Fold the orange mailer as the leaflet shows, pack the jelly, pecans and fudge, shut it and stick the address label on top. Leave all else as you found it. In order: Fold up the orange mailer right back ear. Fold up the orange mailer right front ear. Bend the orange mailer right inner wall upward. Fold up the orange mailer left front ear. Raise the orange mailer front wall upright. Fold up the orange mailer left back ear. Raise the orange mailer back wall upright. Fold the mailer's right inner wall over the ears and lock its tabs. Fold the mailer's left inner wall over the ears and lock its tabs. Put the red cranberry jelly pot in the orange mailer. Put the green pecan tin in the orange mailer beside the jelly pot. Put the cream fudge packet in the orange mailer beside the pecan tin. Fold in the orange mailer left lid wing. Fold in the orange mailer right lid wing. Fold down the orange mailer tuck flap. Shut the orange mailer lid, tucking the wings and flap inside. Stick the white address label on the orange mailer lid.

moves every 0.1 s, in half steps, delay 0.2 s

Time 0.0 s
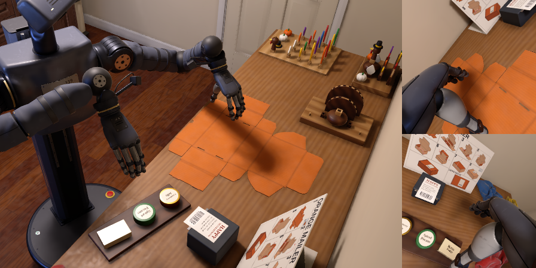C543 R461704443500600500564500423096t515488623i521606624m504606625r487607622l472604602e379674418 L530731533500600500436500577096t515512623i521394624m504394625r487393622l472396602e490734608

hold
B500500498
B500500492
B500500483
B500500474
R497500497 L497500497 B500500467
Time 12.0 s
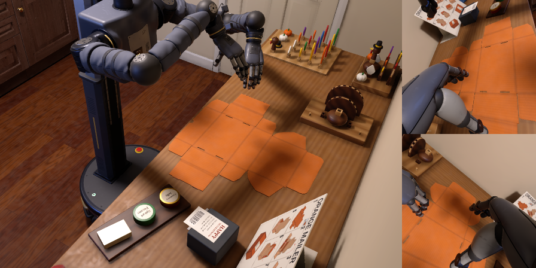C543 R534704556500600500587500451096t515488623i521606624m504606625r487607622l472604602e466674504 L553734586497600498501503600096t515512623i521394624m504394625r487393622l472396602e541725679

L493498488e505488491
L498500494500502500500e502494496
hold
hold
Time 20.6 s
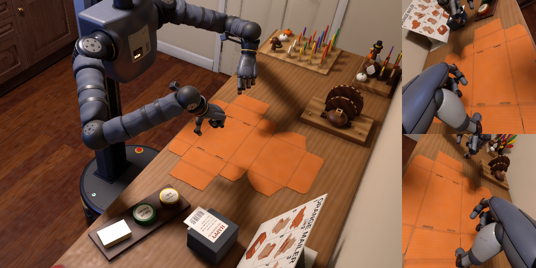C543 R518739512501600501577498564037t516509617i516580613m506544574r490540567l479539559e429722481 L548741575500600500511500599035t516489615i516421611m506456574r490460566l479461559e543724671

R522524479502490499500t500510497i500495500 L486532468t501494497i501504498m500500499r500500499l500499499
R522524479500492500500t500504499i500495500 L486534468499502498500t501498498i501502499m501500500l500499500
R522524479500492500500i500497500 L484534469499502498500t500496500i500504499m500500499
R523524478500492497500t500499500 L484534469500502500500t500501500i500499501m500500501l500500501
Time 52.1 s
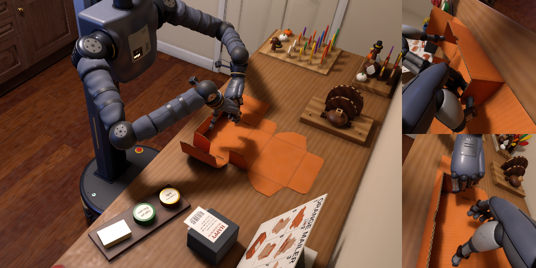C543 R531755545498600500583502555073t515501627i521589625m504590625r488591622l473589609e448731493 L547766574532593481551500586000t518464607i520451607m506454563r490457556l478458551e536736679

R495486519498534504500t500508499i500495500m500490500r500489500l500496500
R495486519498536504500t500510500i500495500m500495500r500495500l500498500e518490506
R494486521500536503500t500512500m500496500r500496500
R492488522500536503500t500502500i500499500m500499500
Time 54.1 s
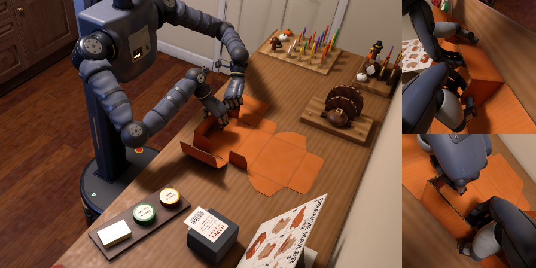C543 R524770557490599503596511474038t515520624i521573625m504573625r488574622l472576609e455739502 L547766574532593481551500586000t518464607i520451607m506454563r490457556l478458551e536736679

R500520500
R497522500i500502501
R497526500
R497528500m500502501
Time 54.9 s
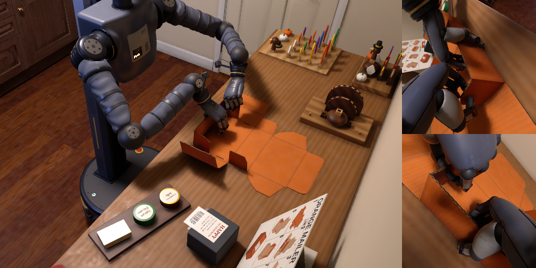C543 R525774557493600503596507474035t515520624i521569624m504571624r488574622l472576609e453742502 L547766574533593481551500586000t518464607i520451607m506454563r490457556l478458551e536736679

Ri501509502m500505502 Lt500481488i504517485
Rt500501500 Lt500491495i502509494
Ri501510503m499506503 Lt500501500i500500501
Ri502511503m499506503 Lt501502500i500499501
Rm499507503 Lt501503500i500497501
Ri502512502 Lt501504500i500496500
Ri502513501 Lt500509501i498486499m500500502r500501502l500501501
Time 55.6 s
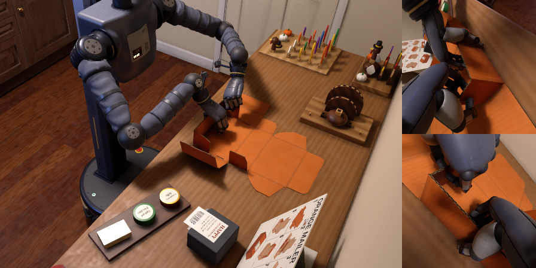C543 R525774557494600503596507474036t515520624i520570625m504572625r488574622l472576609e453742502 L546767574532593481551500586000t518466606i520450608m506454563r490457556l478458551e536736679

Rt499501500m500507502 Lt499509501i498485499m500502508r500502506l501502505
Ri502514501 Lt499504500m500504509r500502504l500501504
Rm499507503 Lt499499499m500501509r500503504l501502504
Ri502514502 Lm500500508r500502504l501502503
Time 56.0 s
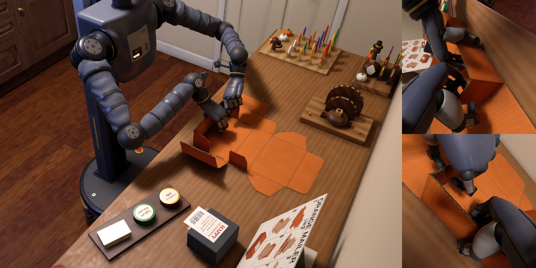C543 R525774557494600503596507474036t515521624i521571625m504572625r488574622l472576609e453742502 L546766574532593481551500586014t518475607i518436607m506456565r490458559l478460554e536736679

Ri502514502m499507503 L507506499m500499509l501501503
Rt501499500i502514502 L507500499m500499509
Rm500508502 L506486500m499498510r500500502l500500501
L507468499l500500501
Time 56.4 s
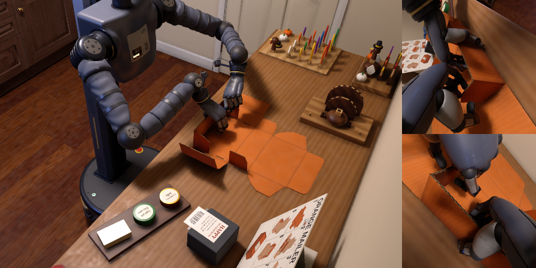C543 R525774557494600503596507474038t514521624i521575626m504572626r488574622l472576609e453742502 L546765575533593481551500586013t517473606i518433607m506457573r490461564l479462558e536736679

Ri501508501 L524454498502500506500m500500501r500499501l500500501
Rm500505501 L547454500504500515500r500499501
R497534497t500505499i499497499m500498499r500496500l500496500 L575472502505500519500m500501497
Rt500508499i499492499m500496499 L599498503507500520500
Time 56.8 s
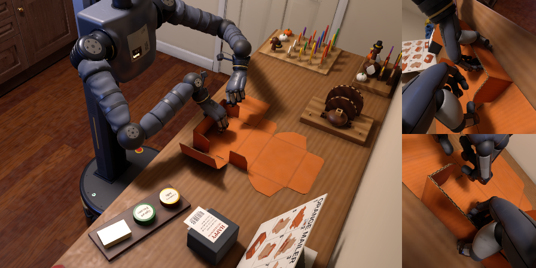C543 R525773558495600503596506474044t515520624i522581626m504575626r488574622l472576609e452742502 L549757575530594482551500586013t517473606i518433607m506456580r490460565l478461559e538733678

L609520500507502520500m500501498
L607534494507502520500m500500498
Rt501508499i499492500m500498500 L592554485507500520500m500500498
Rt501509499 L574576480507500518500
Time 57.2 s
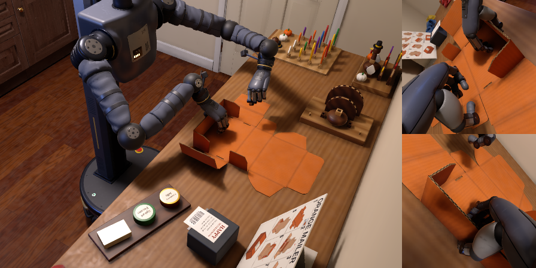C543 R525774558495600503596506474040t515521624i522580625m504572625r488570622l472572609e452742502 L569757576514598486551505586013t517473606i518433607m506457577r490460566l478461559e541729670

Rt501510498i499491499 L550580484507502518500m500500498
Rt501511498i499490499m500499499 L526570491507500518500
Rt501512498 L510546497505500512500
Ri499489500 L504520499504500505500
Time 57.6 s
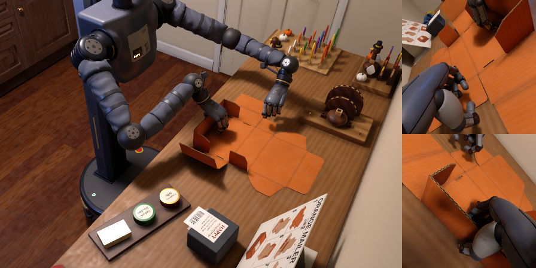C543 R525774558495600503596506474039t515522624i522580625m504571625r488570622l472572609e452742502 L582772573499600491551509585013t517473606i518433607m506457575r490460566l478461559e542729652

Rt501511498i499490500
Rt501510498
Rt501509499
Ri499490500
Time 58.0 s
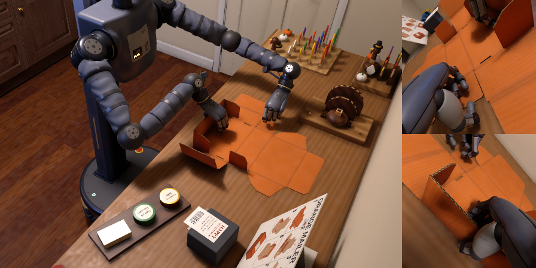C543 R525774558495600503596506474038t515522624i521581625m504570624r488570622l472572609e452742502 L582776573495600492551509586013t517473606i518433607m506457574r490460566l478461559e542729647

Rt501508499
Ri499491500m500501501 L505506496
Rt501506499
Ri500492500
Rt500505499
Rt500505499
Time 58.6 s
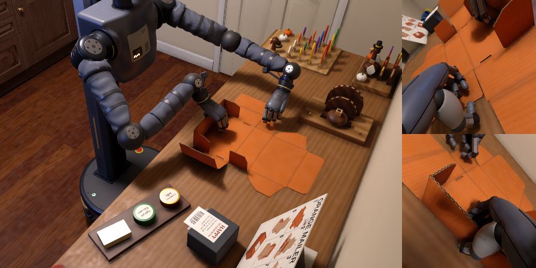C543 R525774558495600503596506474039t515522624i522580625m504571625r488570622l472572609e452742502 L582776573495600493551509586013t517473606i518433607m506457574r490460566l478461559e542729647

Ri499493500m500501500 L503506497
L503518497
Rt500507499i499492500 L503528495
Rt500508499m500499500 L502520490
Ri500491500 L497510487
L494508484
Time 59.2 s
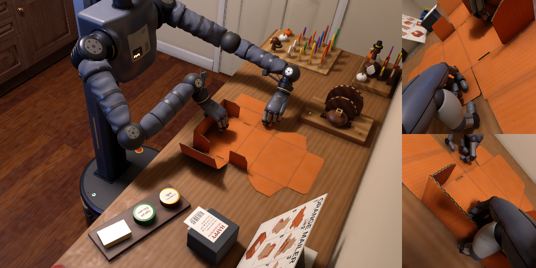C543 R525774558495600503596506474039t515522624i521580625m504571625r488570622l472572609e452742502 L582779572495600492551509586013t517473606i518434607m506457574r490460566l478461559e541730646

L493506482
Rt501506499i499492500m500501500 L494498484i499500501
L496488485t501498500
Rt501506499 L496478485t501497499
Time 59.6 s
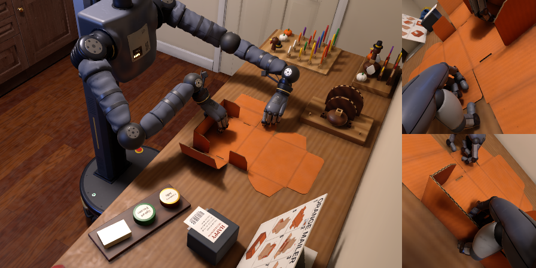C543 R525774558495600503596506474039t515522624i521580625m504570625r488570622l472572609e452742502 L581779571496600493550508586015t517475607i518433607m506457574r490460566l478461559e541730645

Ri500493500 L491468484498500501500t501496498
Rt501508499i500492500 L490462479497500503500t500494497e505484506
R495530497499500511500t501510498 L487460475493500504500
Ri500492500m500499500 L482460466488502507500t501493497
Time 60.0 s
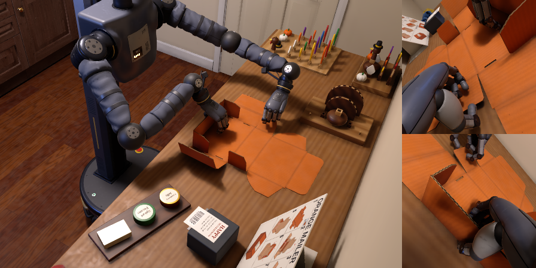C543 R525774558495600503596506474039t515520624i521579625m504571625r488570622l472572609e452742502 L580773569495600492550509586016t517477608i517433608m506457574r490460566l478461559e542729645

L478466456485502510500t501492497
L472484445483500511500t501492497
L468504440482500513500t501493498
L468520440482502513500
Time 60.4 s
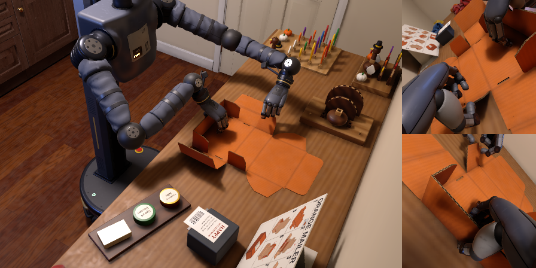C543 R525774558495600503596506473039t515521624i521580625m504570625r488570622l472572609e452742502 L576763562491598483550520585012t517472604i517433608m506457574r490460566l478461559e542727645

L470530442485500513500t501502503
L471530444t500504503
L473536449t500505504
L480546457
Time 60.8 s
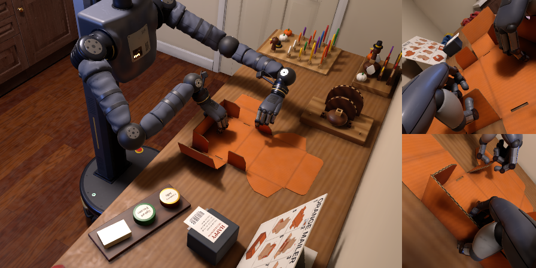C543 R525774558495600503596506473039t516521624i521579625m504570625r488570622l472572609e452742502 L569766549483594471548534581007t518467603i517433608m506457574r490460566l478461559e539732639

L487548469t500503503
L496530485t500503502
L504504499
L513474513
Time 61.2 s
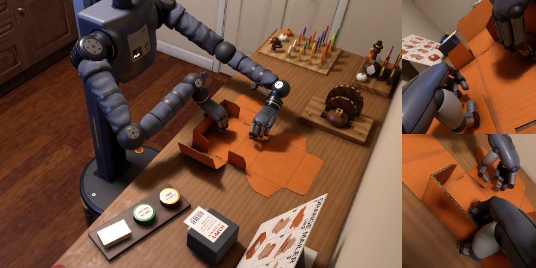C543 R525774558495600503596506474039t516521624i521579625m504570625r488570622l472572609e452742502 L564774542483594471547534581012t518472607i517433608m506457574r490460566l478461559e536735632

L522456529t499501500
L531458547t499500499e521480540
L540474550504500499500
L544494534515502493500t500499499
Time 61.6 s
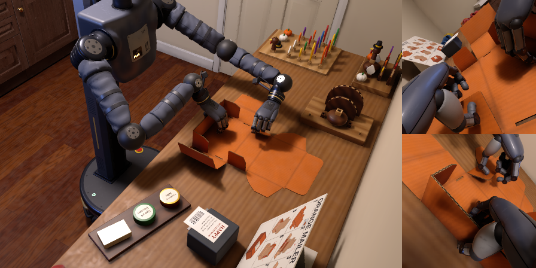C543 R525774558495600503596506474039t516521624i521579625m504570625r488570622l472572609e452742502 L567768546483594471547534581014t517474608i517433608m506457574r490460566l478461559e537734635

L544510515522502486500
L545516507527500485500
L540514508525500487500
L524506503514500491500
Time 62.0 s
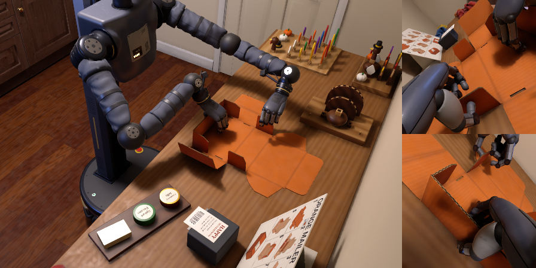C543 R525774558495600503596506474039t516521624i521579625m504570625r488570622l472572609e452742502 L576766554490598482550520584013t517473607i517433608m506457574r490460566l478461559e541727636

L508504501
hold
hold
hold
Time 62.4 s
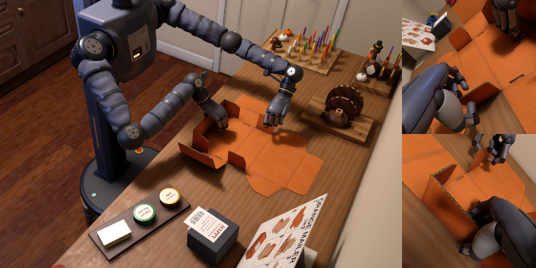C543 R525774558495600503596506474039t516521624i521579625m504570625r488570622l472572609e452742502 L580767555495599491551510586013t517473607i517433608m506457574r490460566l478461559e541722631

Lt501495500i501505500
hold
Lt500496500i501505500
Lt500498500i501505500
Li500505500
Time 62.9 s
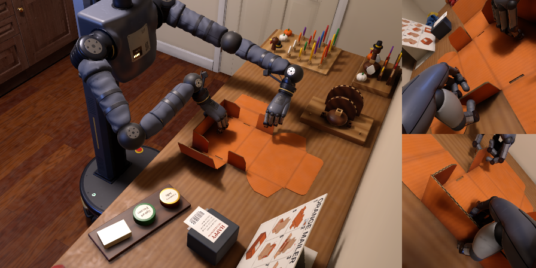C543 R525774558495600503596506474039t516521624i521579625m504570625r488570622l472572609e452742502 L580767555495599491551510586007t518469607i518437608m506457574r490460566l478461559e541722631

Lt500498500i500505500
Lt500497500i500506500
Lt500496500i501506500
Lt500500499i501504499
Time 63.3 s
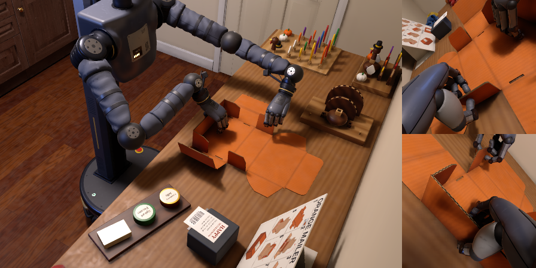C543 R525774558495600503596506474039t516521624i521579625m504570625r488570622l472572609e452742502 L580767555495599491551511586002t518467607i518443608m506457574r490460566l478461559e541722631

Lt500495496i501505496m500500499r500500499
Lt501488492i502510492m500500497r500500497l501499498
Lt502480488i503515488
Lm500500497r500500497l501499497
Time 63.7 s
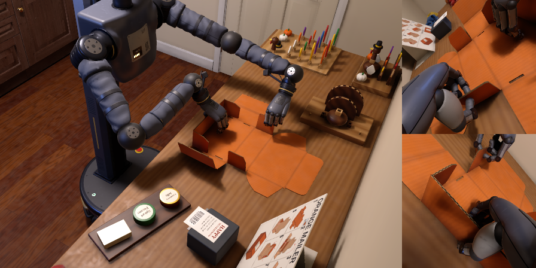C543 R525774558495600503596506474039t516521624i521579625m504570625r488570622l472572609e452742502 L580767556495599491551510586000t518466606i520449606m506457574r490460565l478461559e541722631

Lt503479488i503515490m500500497r500500497
Li503516489l500500498
L498498501500498494500m500500497r500500497l500500498
L493492504500498487500t503479486m500500497l500500498
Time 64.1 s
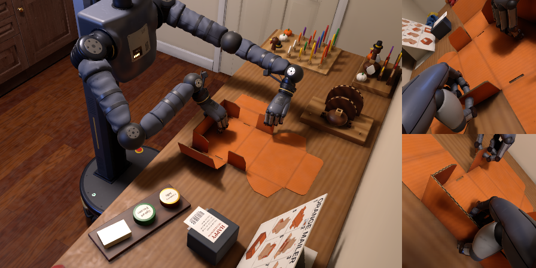C543 R525774558495600503596506474039t516521624i521579625m504570625r488570622l472572609e452742502 L580767555495599491551511586000t518464606i520450606m506455571r490460562l479460556e541722631

R495530497 L486488509499498483500
L480486514498498478500m500500497r500499497l500499498
L473486518497498474500
L467488520497500471500i504516487m500500497l500499498
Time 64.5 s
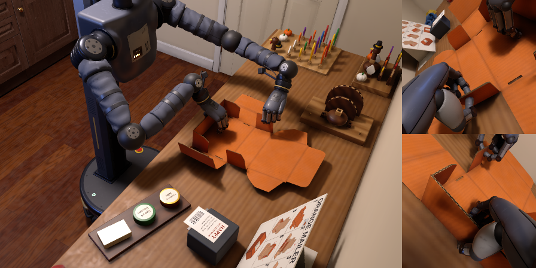C543 R525774558495600503596506474039t516521624i521579625m504570625r488570622l472572609e452742502 L578765557506599490551506586000t518464606i520450607m506455569r490460559l479460554e542725640

L462492524497500469500
L459498526494500468500m500500497r499499499l500499499e497508578
L458506528490502469500
L459514526488502473500
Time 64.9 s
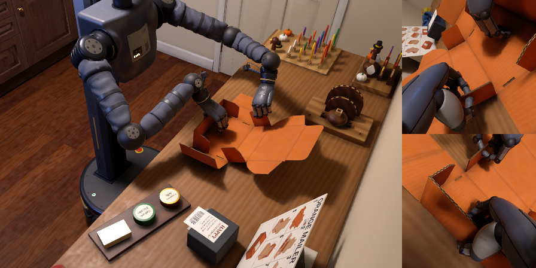C543 R525774558495600503596506474039t515520624i522579625m504570625r488570622l472572609e452742502 L571761561529595487551497586000t518463607i519450607m506454566r490459557l478459552e542729655

L462522524488500476500
L467528523486500478500
L473532520488502479500
L479532515490500482500
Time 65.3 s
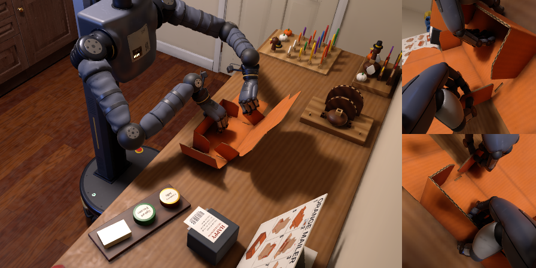C543 R525774558495600503596506474039t515520624i522579625m504570625r488570622l472572609e452742502 L562762566549584477550495586000t518463607i519450607m506454564r490458556l478458551e540732670

L490526506494494484500
L497518497496488485500
L502516493497486487500
L503516495496488485500
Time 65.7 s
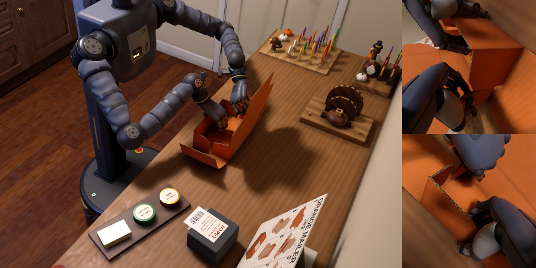C543 R525774558495600503596506474039t515520624i522579625m504570625r488570622l472572609e452742502 L558765568561574472548494588000t518463607i519450607m506454564r490458556l478458551e536736679

L505516496493494480500
L506518498489498475500
L507518499487500472500
L508520501490502472500
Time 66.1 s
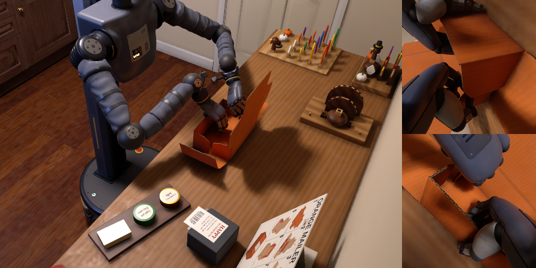C543 R525774558495600503596506474039t515520624i522579625m504570625r488570622l472572609e452742502 L557765567572563471542493591000t518463606i519450607m506454564r490458556l478458551e533741679

L510520499491502476500
L512520498490500479500
L512520498493500482500
L512518498497500487500
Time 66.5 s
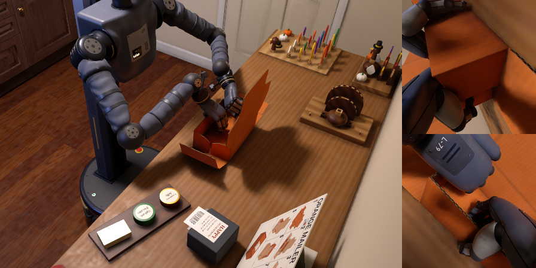C543 R525774558495600503596506474039t515521624i522579625m504570625r488570622l472572609e452742502 L557765567582545465542494591000t518464606i519450607m506454564r490458556l478458551e527747683

hold
hold
hold
Rt501509499i499493500m500501500 Lt502480486i504517486m500500499r500499499
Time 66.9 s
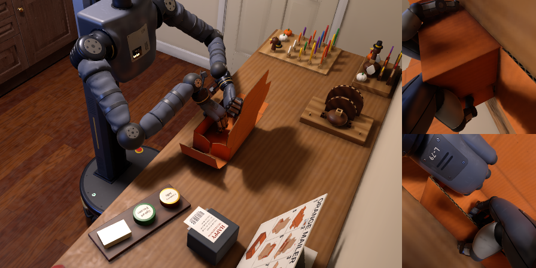C543 R525774558495600503596506474039t515521624i522579625m504570625r488570622l472572609e452742502 L557765567585538463542493591000t518463606i519450607m506454564r490458556l478458551e524749684

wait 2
R498514494t501508499m500501500r500501500l500501500
R498496494t500501500i499498501m500506501r500506500l500506501
R500468494t500490501i499505501m500513501r500513500l500514501
R505434496t499484500i500511500m500515500r500514500l500515500
R504414499t500486500r500512500e534454497
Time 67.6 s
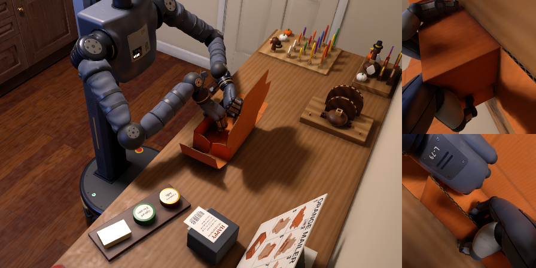C543 R524773558492600503596509474036t516523624i521576625m504572625r488572622l472574609e453742502 L557765567585539463542493590000t518463606i520450607m506454563r490457556l478458551e524749684

R504408499r500506500
R501426489497496500500
R498450476494490500500t500499500l500501500
R496456464489480496500
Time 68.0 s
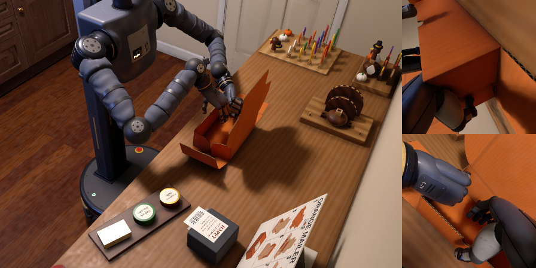C543 R524756557490600503596510474064t515508624i521586625m504587625r488587622l472589609e459733502 L557765567585539463542493590000t518464606i520450607m506454563r490457556l478458551e524750684

R495454457485472492500
R494464450483468489500
R492478441481468490500
R487488435482468491500
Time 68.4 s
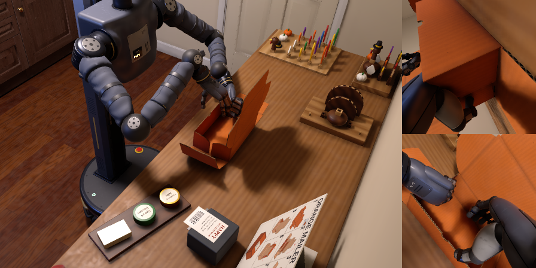C543 R523744550495600494599504487065t515506624i521587625m504587625r488587622l472589609e457726496 L557765567585539463542493590000t518464606i520450607m506454563r490457556l478458551e524749684

R486492433484468490500
R487496432484468490500
R487498432481468490500
R486498433481470490500
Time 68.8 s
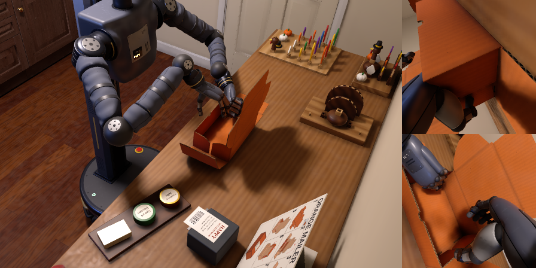C543 R520740536506598480599496512065t515506624i521587625m504587625r488587622l472589609e443723487 L557765567585539463542493590000t518464606i520450607m506454563r490457556l478458551e524749684

R486498433482470491500
R487496432482468491500e417478479
R487496432483468489500e416478484
R487498432483468489500e420478489
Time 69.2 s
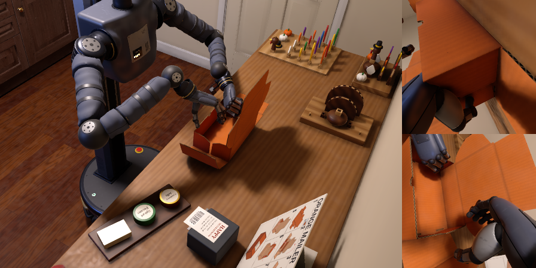C543 R517738521520593469593492536065t515506624i521587625m504587625r488587622l472589609e425720480 L557765567585539463542493590000t518464606i520450607m506454563r490457556l478458551e524749684

R487498432482468491500
R488498429482468491500 Lt501481487
R486500431481468490500
R485500432481468490500
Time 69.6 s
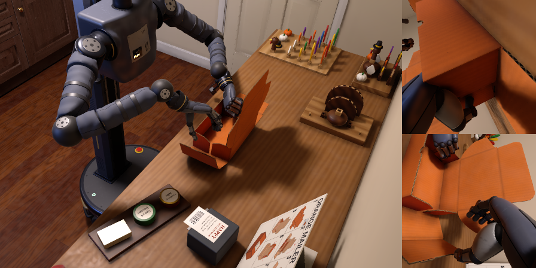C543 R514737506536586464580491559065t515506624i521587625m504587625r488587622l472589609e408715477 L557765567585539463542493590000t518464606i520450607m506454563r490457556l478458551e524749684

R482502432481468490500
R477510433481468490500
R474516438482470491500
R476530447488478495500
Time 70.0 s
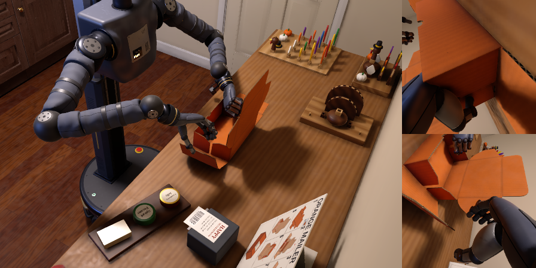C543 R509736489554576463560496580065t515506624i521587625m504587625r488587622l472589609e393711478 L557765567585539463542493590000t518464606i520450607m506454563r490457556l478458551e524749684

R482546457493488498500
R492560478
R502564496
R510554512500500500500
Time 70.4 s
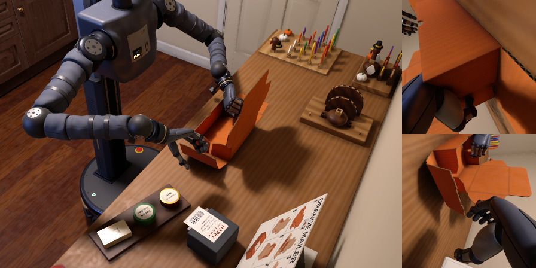C543 R504743478561571466549500587065t515506624i521587625m504587625r488587622l472589609e387711480 L557765567585539463542493590000t518464606i520450607m506454563r490457556l478458551e524749684

R518536524
R529508547502500499500
R541482565504500499500
R542474566506500498500
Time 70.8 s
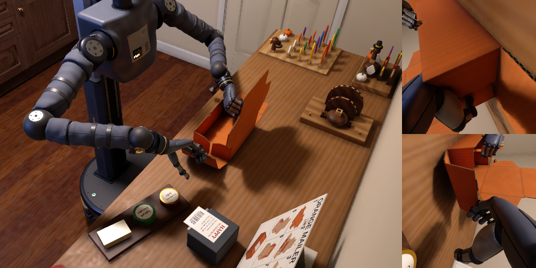C543 R505753481562571466549500587065t515506624i521587625m504587625r488587622l472589609e388713480 L557765567585539463542493590000t518464606i520450607m506454563r490457556l478458551e524749684

R537476560506500498500e535506494
R533482555506498498500
R534486553505498496500
R531494550506500498500
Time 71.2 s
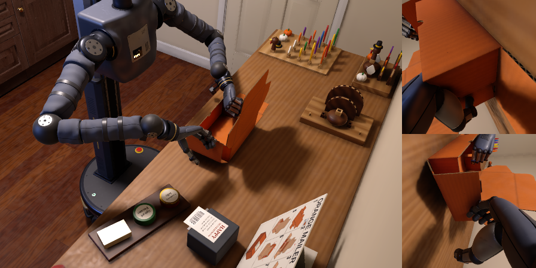C543 R513748495563571468549496587065t515506624i521587625m504587625r488587622l472589609e395716479 L557765567585539463542493590000t518464606i520450607m506454563r490457556l478458551e524749684

R530498545506500498500m501500501
R529502544505500496500
R529506544505500496500
R528512542506500498500i500502501
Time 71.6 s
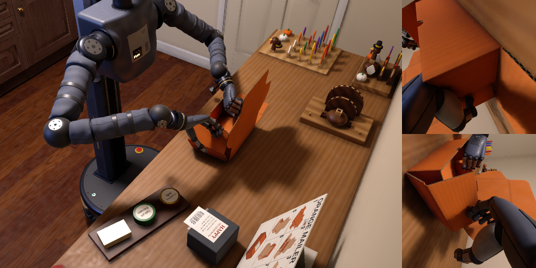C543 R519746506565571471548491587065t515506624i521586625m504587625r488587622l472589609e403719479 L557765567585539463542493590000t518464606i520450607m506454563r490457556l478458551e524749684

R528518542506500498500m499500499
R526526541i500503500
R525534539
R519536526495500504500
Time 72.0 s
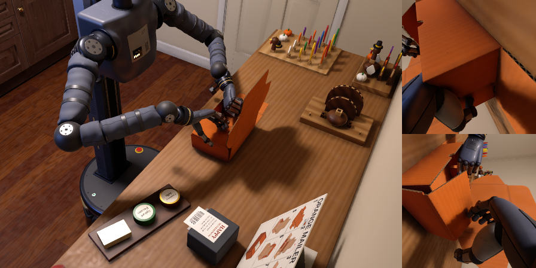C543 R525747516566570474548487587065t515506624i521586626m504587626r488587622l472589609e410724480 L557765567585539463542493590000t518464606i520450607m506454563r490457556l478458551e524749684

R512538514490500506500
R509544508485500510500
R508546506485500510500
R507528502490500506500i501500500
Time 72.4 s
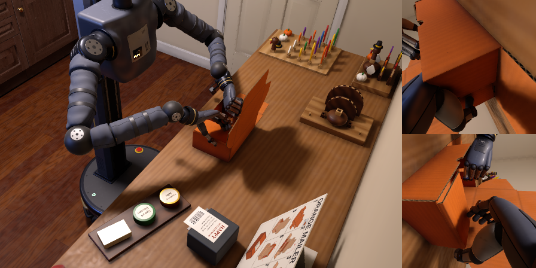C543 R528754522565570471549490587066t515506624i521588625m504587625r488587622l472589609e416729482 L557765567585539464542493590000t518464606i520450607m506454563r490457556l478458551e524749684

R504512499i501499500
hold
hold
Ri501499500
